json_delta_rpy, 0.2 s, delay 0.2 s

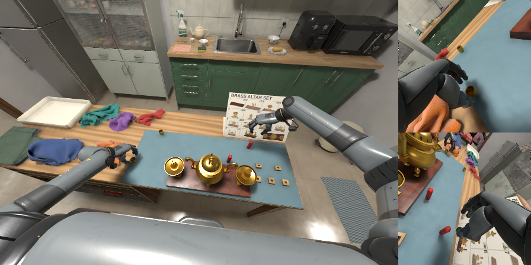R 608 -264 187, 0 0 -100, 27 96 0, 37, tips 17 20 123, 26 74 124, 6 74 125, -13 41 67. L 428 440 72, -1 0 -100, -96 29 0, 46, tips 17 -16 124, 26 -78 125, 6 -78 125, -13 -40 67. Base. Camera 124 8 771, 60 7 -80, 11 -99 0

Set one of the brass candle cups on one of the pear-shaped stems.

{"left": {"position": {"x": 0.8, "y": -0.6, "z": -12.5}}}
